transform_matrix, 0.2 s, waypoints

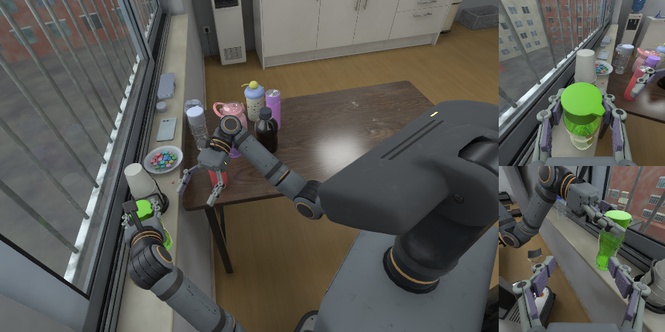R 552 -14 259, -16 92 -35, 98 17 0, 90. L 624 106 280, 85 -40 -34, -43 -90 0, 54. Camera 104 240 865, 47 -51 -72, -79 -60 -8
right matrix: -0.056 0.985 -0.165 0.552 0.342 0.174 0.923 -0.014 0.938 -0.005 -0.347 0.259; gripper: 0.090
left matrix: 0.310 -0.425 0.850 0.624 -0.145 -0.905 -0.400 0.106 0.940 0.001 -0.342 0.280; gripper: 0.054

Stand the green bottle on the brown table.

right matrix: -0.056 0.985 -0.164 0.551 0.343 0.174 0.923 -0.014 0.938 -0.005 -0.347 0.260
left matrix: 0.311 -0.424 0.851 0.625 -0.146 -0.906 -0.398 0.104 0.939 -0.001 -0.344 0.281; gripper: 0.045
